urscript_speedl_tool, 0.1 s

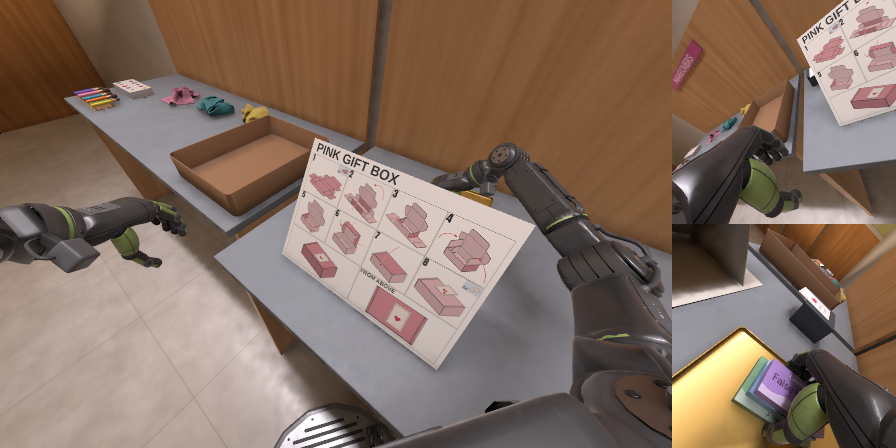R 302 488 540, 0 100 1, -85 -1 52, 71, tips 16 3 124, 21 89 125, 4 89 125, -12 89 122, -28 86 109. L -307 339 280, 5 98 19, -27 19 -94, 50, tips 15 -14 124, 21 -79 126, 4 -80 125, -12 -79 121, -28 -82 109. Base. Camera 1357, 0 71 70, 100 0 0

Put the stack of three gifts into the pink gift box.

speedl(in_tool([-0.006, -0.001, -0.157, 0.00, 0.00, 0.00]), a=5) # right
rq_move(108) # right
set_thumb([0.000, 0.000, 0.000]) # right
set_index([0.000, 0.000, 0.000]) # right
set_middle([0.000, 0.000, 0.000]) # right
set_ring([0.000, 0.000, 0.000]) # right
set_little([0.000, 0.000, 0.000]) # right
speedl(in_tool([0.000, 0.000, 0.000, 0.00, 0.00, 0.00]), a=5) # left
rq_move(121) # left
set_thumb([0.000, 0.000, 0.000]) # left
set_index([0.000, 0.000, 0.000]) # left
set_middle([0.000, 0.000, 0.000]) # left
set_ring([0.000, 0.000, 0.000]) # left
set_little([0.000, 0.000, 0.000]) # left
set_base([0.000, 0.000, 0.00])
